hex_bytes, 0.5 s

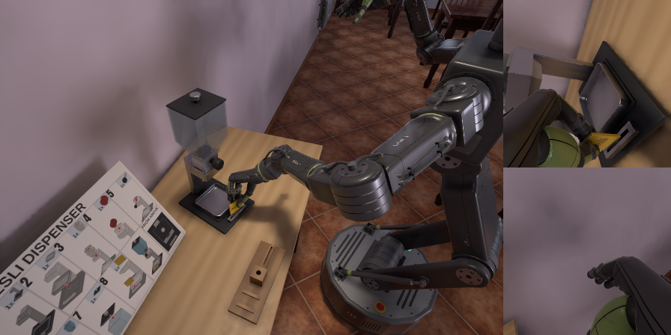R 363 327 1192, -75 63 -21, -32 -6 95, 96, tips 15 -12 123, 21 106 124, 4 106 125, -13 107 122, -28 104 102. L -55 688 571, -32 86 -40, 81 4 -58, 0, tips 14 -38 125, 23 -50 126, 7 -54 125, -10 -43 56, -22 -42 51. Base. Camera 762, -1 69 73, 100 1 0

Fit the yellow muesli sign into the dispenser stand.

80080080080080080000080080080080080080080080080080080080080080080082D80E8558356D963CFFF800800800800800800800800800800800800800800800800800800
